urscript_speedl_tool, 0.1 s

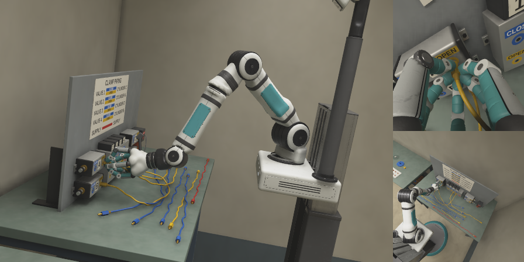R -251 442 1424, -93 31 17, 33 94 9, 6, tips 0 -20 142, 10 -3 144, 4 4 142, -5 5 142, -10 -3 144. Base. Camera 565, 3 19 98, 99 -15 0

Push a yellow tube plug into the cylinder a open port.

speedl(in_tool([0.004, -0.013, 0.021, 0.00, 0.00, 0.00]), a=5)
rq_move(219)
set_thumb([0.000, 0.000, 0.000])
set_index([0.000, 0.000, 0.000])
set_middle([0.000, 0.000, 0.000])
set_ring([0.000, 0.000, 0.000])
set_little([0.000, 0.000, 0.000])
set_base([0.000, 0.000, 0.00])
